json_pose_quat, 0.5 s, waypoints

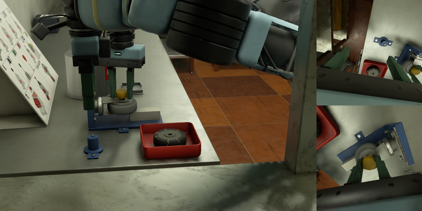R 528 -34 80, 2 0 -100, 99 -14 1, 31. L 559 185 155, 0 0 -100, 16 -99 0, 92. Camera 374 1003 451, 6 -93 -36, -100 -6 -1
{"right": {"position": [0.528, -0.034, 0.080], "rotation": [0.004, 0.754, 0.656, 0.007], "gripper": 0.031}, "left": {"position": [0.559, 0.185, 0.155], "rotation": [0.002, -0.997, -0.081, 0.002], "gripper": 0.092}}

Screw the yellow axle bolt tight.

{"right": {"position": [0.527, -0.035, 0.084], "rotation": [0.003, 0.759, 0.651, 0.003], "gripper": 0.060}}
